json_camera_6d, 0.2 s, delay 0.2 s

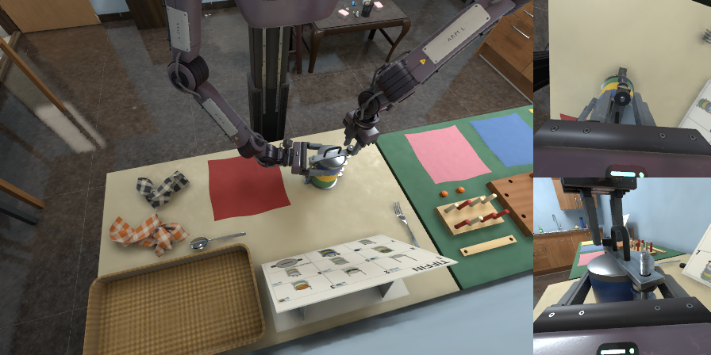R 210 -60 877, 100 8 -4, -9 86 -51, 96. L 282 -101 840, -1 51 86, 40 79 -46, 33. Base. Camera 844, 1 -51 -86
{"right": {"position": [0.210, -0.060, 0.877], "rotation": [0.005, -0.507, -0.862, -0.092, 0.858, -0.506], "gripper": 0.096}, "left": {"position": [0.282, -0.101, 0.840], "rotation": [0.915, -0.344, 0.212, 0.404, 0.791, -0.459], "gripper": 0.033}, "base": [0.000, 0.000, 0.000]}

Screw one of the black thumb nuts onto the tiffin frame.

{"right": {"position": [0.210, -0.060, 0.876], "rotation": [0.004, -0.509, -0.861, -0.093, 0.857, -0.507], "gripper": 0.091}, "left": {"position": [0.282, -0.101, 0.840], "rotation": [0.285, -0.825, 0.488, 0.959, 0.247, -0.142], "gripper": 0.033}, "base": [0.000, 0.000, 0.000]}
